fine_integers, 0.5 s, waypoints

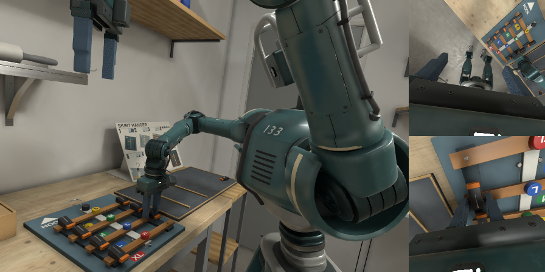R 381 -195 47, 1 -1 -100, 57 82 0, 35. L 467 112 455, 0 0 -100, 0 -100 0, 110. Base. Camera 317 542 425, -11 -98 -15, -99 9 13
38084,-19522,4686,9289,29927,-73,3498,46749,11236,45459,31411,22,9,11000,0,0,0

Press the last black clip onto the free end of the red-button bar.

35766,-23040,9632,11797,28990,5,3498,46747,11243,45434,31410,23,8,11000,-2,0,0
